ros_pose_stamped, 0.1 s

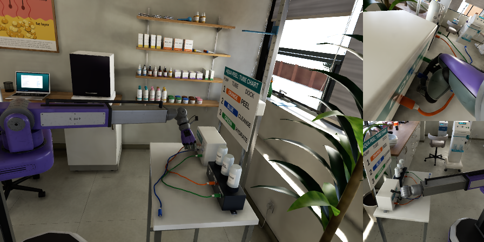R 844 -165 910, 33 -12 -94, -35 -94 0, 0, tips 18 37 103, 19 60 104, 7 32 69, -7 29 63, -17 31 56. Base. Camera 172 -1052 1523, 50 79 -37, 86 -50 9
pose: {position: {x: 0.8436, y: -0.1654, z: 0.9097}, orientation: {x: 0.969, y: -0.173, z: 0.174, w: 0.031}}
gripper: {position: 0.0000}
thumb: {thumb_x: 0.0183, thumb_y: 0.0367, thumb_z: 0.1031}
index: {index_x: 0.0191, index_y: 0.0595, index_z: 0.1043}
middle: {middle_x: 0.0070, middle_y: 0.0324, middle_z: 0.0693}
ring: {ring_x: -0.0075, ring_y: 0.0289, ring_z: 0.0634}
little: {little_x: -0.0171, little_y: 0.0311, little_z: 0.0560}
base: {forward: 0.0000, left: 0.0000, turn_left: 0.000}

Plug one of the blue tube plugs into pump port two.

pose: {position: {x: 0.8478, y: -0.1669, z: 0.9095}, orientation: {x: 0.969, y: -0.173, z: 0.175, w: 0.031}}
gripper: {position: 0.0004}
thumb: {thumb_x: 0.0183, thumb_y: 0.0447, thumb_z: 0.0976}
index: {index_x: 0.0211, index_y: 0.0485, index_z: 0.0978}
middle: {middle_x: 0.0070, middle_y: 0.0324, middle_z: 0.0703}
ring: {ring_x: -0.0078, ring_y: 0.0284, ring_z: 0.0627}
little: {little_x: -0.0158, little_y: 0.0311, little_z: 0.0560}
